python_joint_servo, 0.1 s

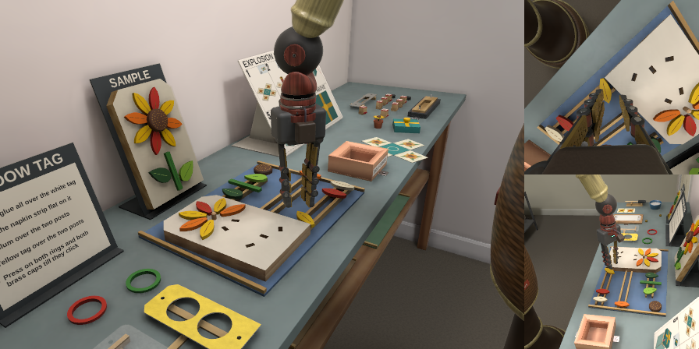R joints -28 31 31 95 -1 23 -120, 502 251 77, 0 -1 -100, 53 85 -1, 29. Torso joints 327. Camera 68 814 465, 62 -66 -43, -74 -68 -3
arm.servo_j([-0.490, 0.537, 0.534, 1.666, -0.010, 0.407, -2.089])
arm.gripper.move(0.029)
torso.move(0.327)

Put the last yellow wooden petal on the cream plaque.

arm.servo_j([-0.488, 0.541, 0.553, 1.681, -0.015, 0.370, -2.235])
